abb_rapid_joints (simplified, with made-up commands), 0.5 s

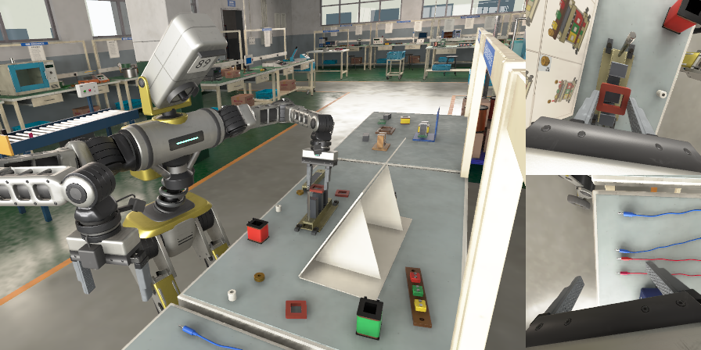R joints 129 76 -122 110 -80 92 -88, 379 -371 193, 0 0 -100, 87 50 0, 110. L joints 123 99 -123 125 94 -85 132, 305 364 119, 5 -19 -98, -97 -26 0, 49. Torso joints 387. Base. Camera 953 -552 612, -65 66 -37, 73 68 -6
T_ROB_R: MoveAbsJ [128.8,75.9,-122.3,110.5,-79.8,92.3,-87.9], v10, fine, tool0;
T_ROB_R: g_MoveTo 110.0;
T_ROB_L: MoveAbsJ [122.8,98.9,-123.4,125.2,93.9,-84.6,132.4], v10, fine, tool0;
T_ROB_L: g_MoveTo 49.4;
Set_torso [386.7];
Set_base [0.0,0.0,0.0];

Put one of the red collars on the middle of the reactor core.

T_ROB_L: MoveAbsJ [121.8,99.0,-124.0,125.0,93.1,-83.2,132.0], v20, fine, tool0;
T_ROB_L: g_MoveTo 39.9;
